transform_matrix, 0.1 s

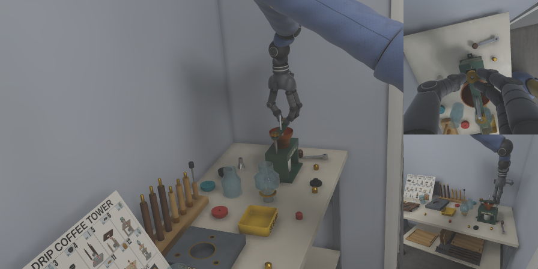R 374 -970 987, -1 0 -100, -79 61 1, 16, tips 0 -20 176, 15 21 178, -15 16 177. Base. Camera 506 687 1620, 11 -92 -37, -99 -6 -13
matrix: -0.607 -0.795 -0.011 0.374 -0.795 0.607 0.002 -0.970 0.005 0.010 -1.000 0.987; gripper: 0.016; thumb: 0.000 -0.020 0.176; index: 0.015 0.021 0.178; middle: -0.015 0.016 0.177
base: 0.000 0.000 0.000

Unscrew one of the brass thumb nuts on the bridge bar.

matrix: -0.197 -0.980 -0.008 0.374 -0.980 0.197 0.006 -0.970 -0.004 0.009 -1.000 0.988; gripper: 0.001; thumb: 0.000 -0.010 0.173; index: 0.015 0.012 0.175; middle: -0.015 0.013 0.176
